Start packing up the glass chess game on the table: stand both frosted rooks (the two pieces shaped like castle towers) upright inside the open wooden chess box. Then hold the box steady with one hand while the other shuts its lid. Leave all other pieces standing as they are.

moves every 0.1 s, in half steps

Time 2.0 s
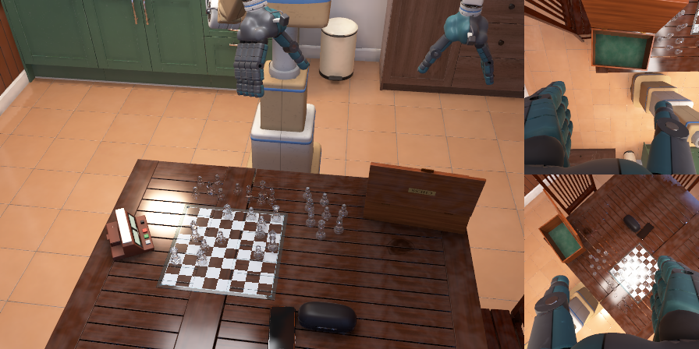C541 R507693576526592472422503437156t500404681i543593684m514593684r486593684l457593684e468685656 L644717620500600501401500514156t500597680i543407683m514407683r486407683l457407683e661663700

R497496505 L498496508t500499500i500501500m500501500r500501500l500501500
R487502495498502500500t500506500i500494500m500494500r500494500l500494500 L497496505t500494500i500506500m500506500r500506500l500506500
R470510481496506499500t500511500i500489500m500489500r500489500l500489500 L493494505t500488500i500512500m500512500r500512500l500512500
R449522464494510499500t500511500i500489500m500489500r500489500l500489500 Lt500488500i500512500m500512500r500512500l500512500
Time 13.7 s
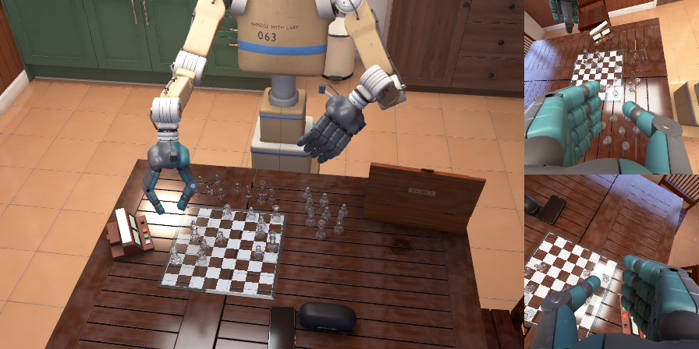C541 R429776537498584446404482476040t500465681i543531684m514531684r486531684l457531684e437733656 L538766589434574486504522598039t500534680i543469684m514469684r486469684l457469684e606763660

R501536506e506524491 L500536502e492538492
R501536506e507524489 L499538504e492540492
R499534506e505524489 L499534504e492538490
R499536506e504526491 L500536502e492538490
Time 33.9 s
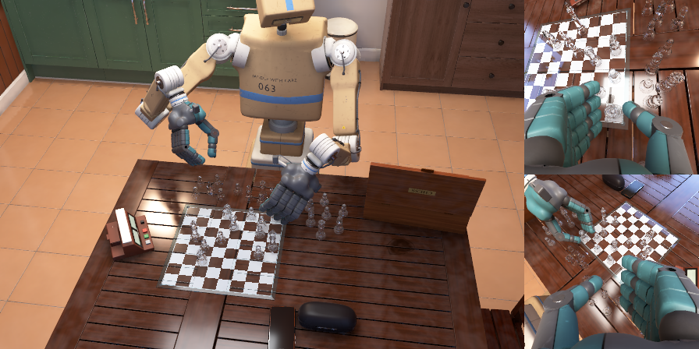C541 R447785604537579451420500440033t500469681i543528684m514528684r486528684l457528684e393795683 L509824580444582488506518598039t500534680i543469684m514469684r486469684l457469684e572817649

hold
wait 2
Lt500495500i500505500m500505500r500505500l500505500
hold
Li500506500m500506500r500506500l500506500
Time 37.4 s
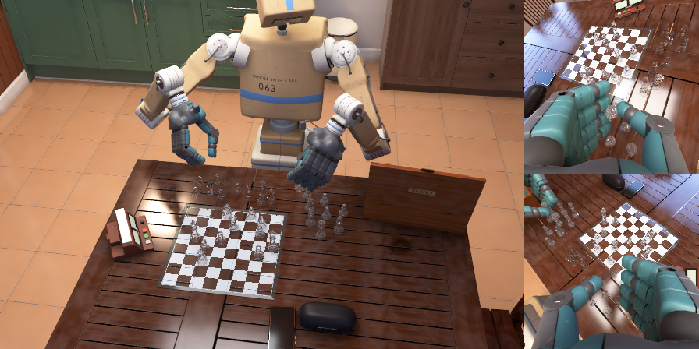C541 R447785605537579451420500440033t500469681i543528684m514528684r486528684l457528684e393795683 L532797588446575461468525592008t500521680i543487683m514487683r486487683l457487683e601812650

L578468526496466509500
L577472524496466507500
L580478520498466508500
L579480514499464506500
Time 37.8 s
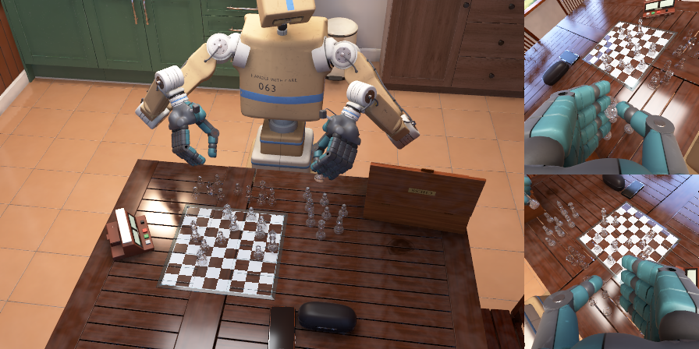C541 R447785604537579451420500440033t500469681i543528684m514528684r486528684l457528684e393795683 L548792593455571446444525579008t500521680i543487683m514487683r486487683l457487683e627803659

L577486511501464504500
L576490507503466503500
L577494505503466503500
L579496504503464503500
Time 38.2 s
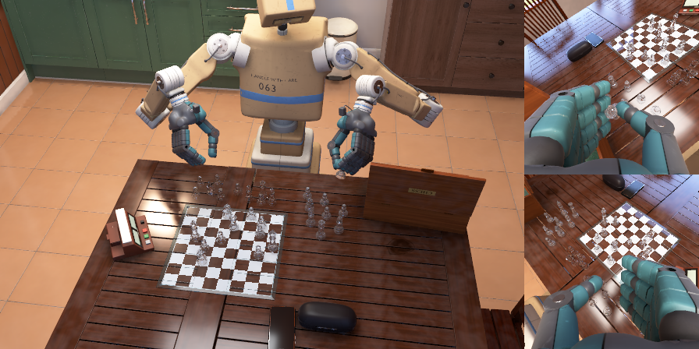C541 R447785604537579451420500440033t500469681i543528684m514528684r486528684l457528684e393795683 L565790594469571436424522561008t500521680i543487683m514487683r486487683l457487683e645787671

L578500501504464501500
L579502497506464499500
L577504495508466500500
L579506495508466500500
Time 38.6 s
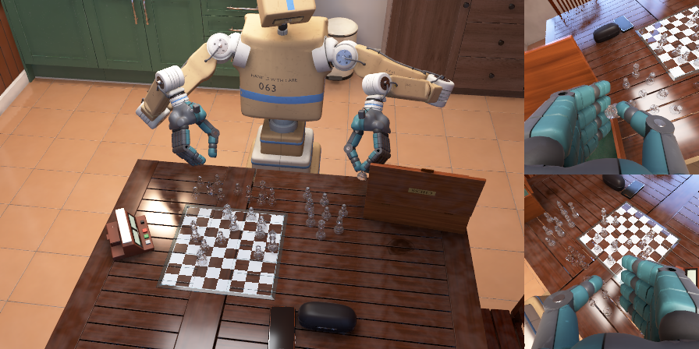C541 R447785604537579451420500440033t500469681i543528684m514528684r486528684l457528684e393795683 L582791593487573433410520539008t500521680i543487683m514487683r486487683l457487683e654773680

L579508495508464500500
L577510493508464500500
L578512491509464498500
L576512489509466498500t500492498
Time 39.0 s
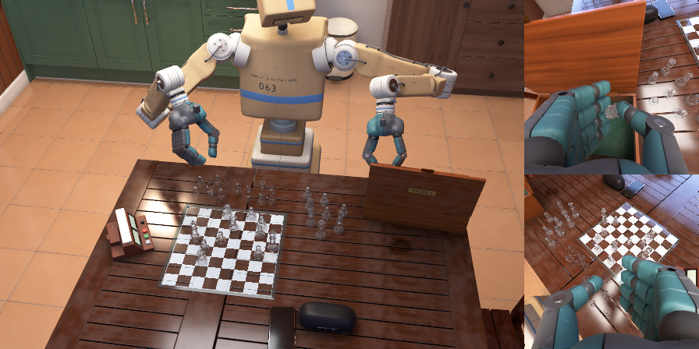C541 R447785604537579451420500440033t500469681i543528684m514528684r486528684l457528684e393795683 L599794591505577437403518515008t500521680i543487683m514487683r486487683l457487683e656769683

L573514488511466498500
L568514491511468498500
L551510493506476499500
L536504496504484499500
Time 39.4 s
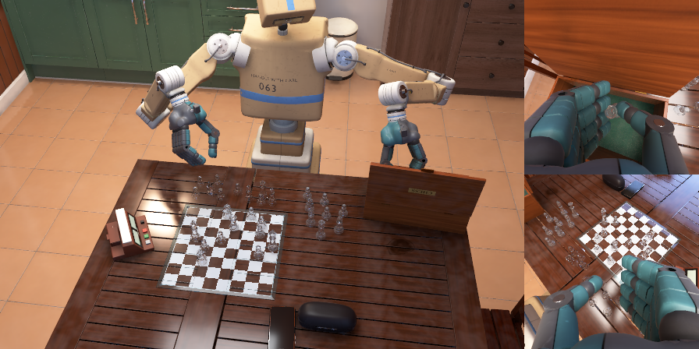C541 R447785604537579451420500440033t500469681i543528684m514528684r486528684l457528684e393795683 L614797588518581445402518495008t500521680i543487683m514487683r486487683l457487683e654773680

L518500500502492498500
hold
hold
hold
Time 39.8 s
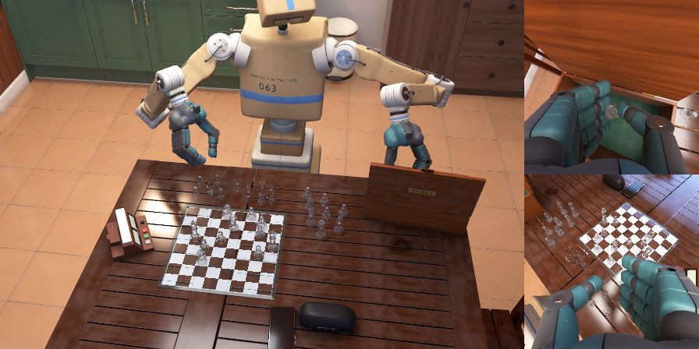C541 R447785604537579451420500440033t500469681i543528684m514528684r486528684l457528684e393795683 L616798587520582447402518491008t500521680i543487683m514487683r486487683l457487683e654775679

L499516506500498500500
L499538506
L499560506
L499572506
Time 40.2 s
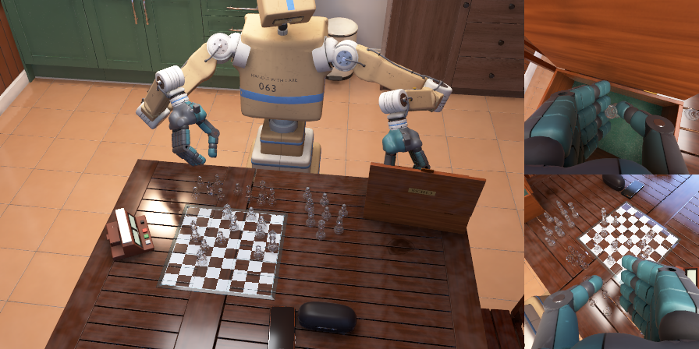C541 R447785604537579451420500440033t500469681i543528684m514528684r486528684l457528684e393795683 L616806588521582447402518490008t500521680i543487683m514487683r486487683l457487683e653782681

L499570506
L499558504
L499542504
L499526504
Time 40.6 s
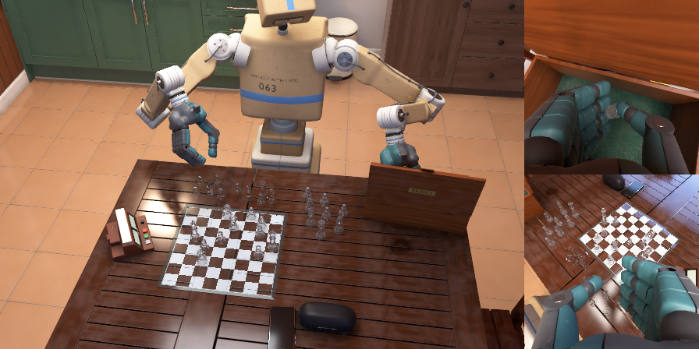C541 R447785604537579451420500440033t500469681i543528684m514528684r486528684l457528684e393795683 L616820588520582447402518491008t500521680i543487683m514487683r486487683l457487683e650794684

L500518502
L500514502t500494498i500503499m500503499r500503499l500503499
L500506502t500498500i500501500m500501500r500501500l500501500
L501502504t500501500i500499500m500499500r500499500l500499500
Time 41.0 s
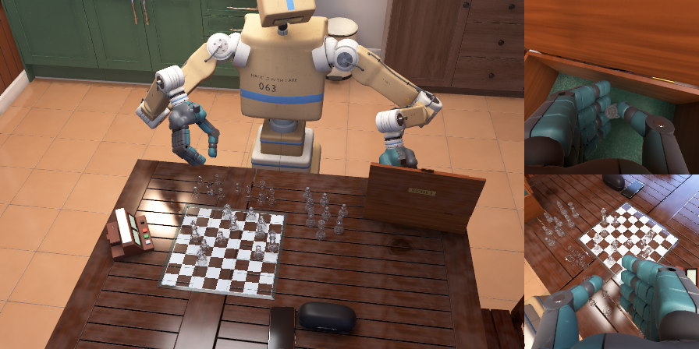C541 R447785605537579451420500440033t500469681i543528684m514528684r486528684l457528684e393795683 L616823588521582446402518491008t500522680i543487683m514487683r486487684l457487683e648797685

L501502504500498500500t500501500i500498500m500498500r500498500l500498500
L502500502t500502500i500498500m500498500r500498500l500498500
Lt500502500i500497500m500497500r500497500l500497500
Lt500506500i500493500m500493500r500492500l500493500
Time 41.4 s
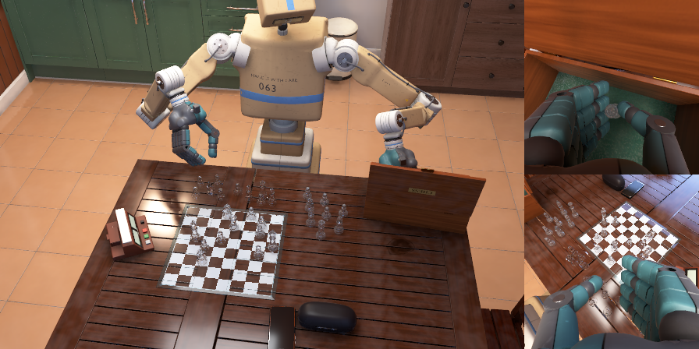C541 R447785604537579451420500440033t500469681i543528684m514528684r486528684l457528684e393795683 L616824588521582447402518490013t500524680i543485684m514485684r486485684l457485684e648798685

Lt500511500i500487500m500487500r500487500l500487500
Lt500509500i500489500m500489500l500489500
Lt500505500
Lt500501500
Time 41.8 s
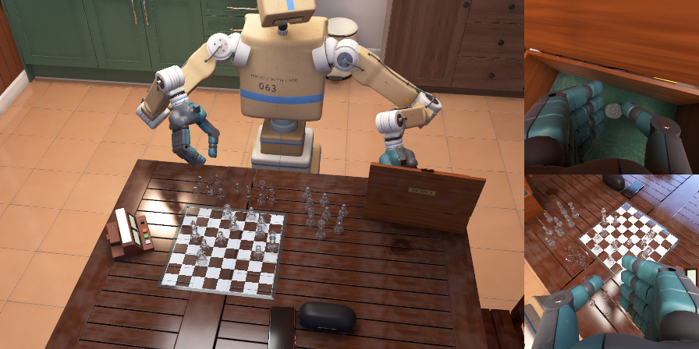C541 R447785604537579451420500440033t500469681i543528684m514528684r486528684l457528684e393795683 L616824588521582447402518490033t500532681i543473684m514473684r486473684l457473684e648798685

Lt500499500
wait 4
L497494503
hold
hold
hold
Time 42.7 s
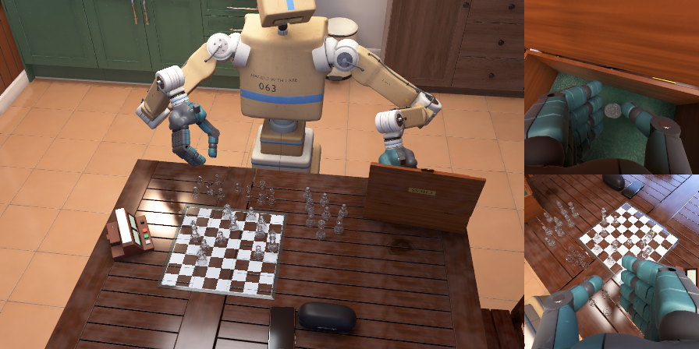C541 R447785604537579451420500440033t500469681i543528684m514528684r486528684l457528684e393795683 L616824588521582447402518490033t500531681i543472684m514472684r486472684l457472684e648798685

L499474504
L499450504
L499430504
L499418504500502500500t500502500i500498500m500498500r500498500l500498500
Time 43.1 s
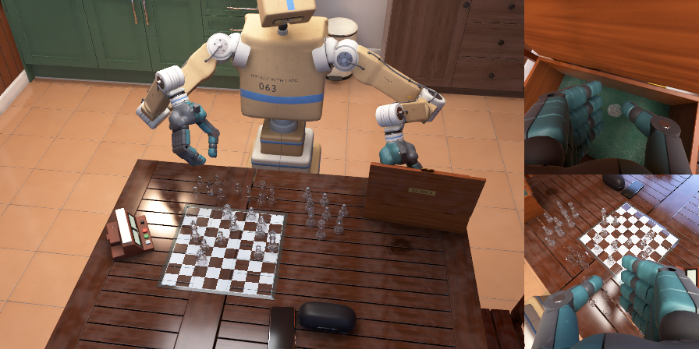C541 R447785604537579451420500440033t500469681i543528684m514528684r486528684l457528684e393795683 L615816588521582447402518490033t500531681i543472684m514472684r486472684l457472684e650791683

L487406505498506500500t500503500i500496500m500496500r500496500l500496500
L469408509498512502500
L441436515496522501500
L417468520494532501500
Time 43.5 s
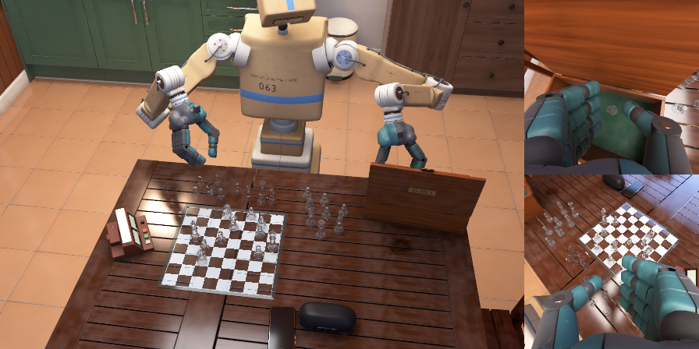C541 R447785604537579451420500440033t500469681i543528684m514528684r486528684l457528684e393795683 L608798590516581444402518499039t500533681i543469684m514469684r486469684l457469684e653777678

L405488519491536502500
L403494521491536502500
L403496521493536503500
L403496521493536503500
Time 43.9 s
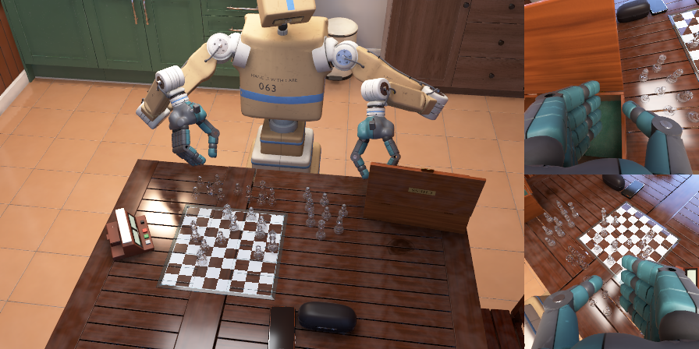C541 R447785604537579451420500440033t500469681i543528684m514528684r486528684l457528684e393795682 L587797593499578437404518524040t500534681i543468684m514468684r486468684l457468684e647786674

L403496519493536503500
L403494519493534505500
L405494519493534505500
L405496519491536502500
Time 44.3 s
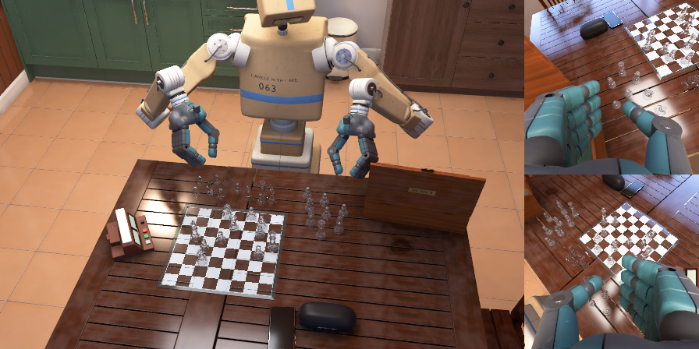C541 R447785604537579451420500440033t500469681i543528684m514528684r486528684l457528684e393795682 L566797597480574436414517547040t500534681i543468684m514468684r486468684l457468684e634801666

L406498518494536501500
L404496515494536501500
L404498509494536501500
L406500505496534501500
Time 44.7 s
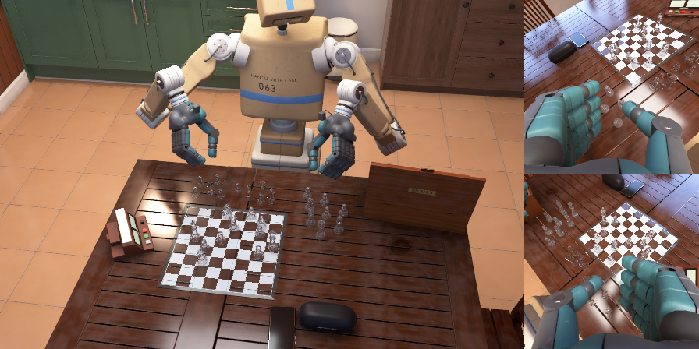C541 R447785604537579451420500440033t500469681i543528684m514528684r486528684l457528684e393795682 L545798599463571441430520568040t500534681i543468684m514468684r486468684l457468684e611816660

L405502501496534501500
L406502497496536499500
L408504491497536497500
L407506485498536498500
